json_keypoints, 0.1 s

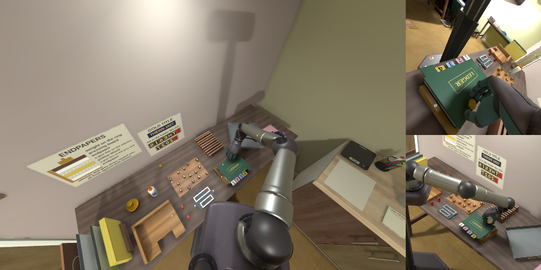R 546 58 86, 0 0 -100, -94 33 0, 32, tips 15 23 124, 21 70 125, 4 70 125, -13 70 122, -28 71 109. Base. Camera 17 170 973, 60 14 -79, 22 -97 0
{"arm": {"points": [546.1, 58.0, 205.8, 569.9, 49.1, 85.7, 521.2, 66.4, 85.9], "thumb": [15.1, 23.5, 124.5], "index": [21.3, 69.7, 124.9], "middle": [3.9, 70.4, 125.3], "ring": [-12.6, 70.1, 121.5], "little": [-27.9, 71.4, 109.0]}, "base": [0.0, 0.0, 0.000]}

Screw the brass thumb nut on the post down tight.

{"arm": {"points": [547.3, 59.8, 207.6, 572.0, 53.6, 87.5, 521.3, 65.3, 87.7], "thumb": [15.2, 22.8, 124.5], "index": [21.3, 70.2, 125.0], "ring": [-12.6, 70.4, 121.5], "little": [-27.9, 71.6, 109.0]}}
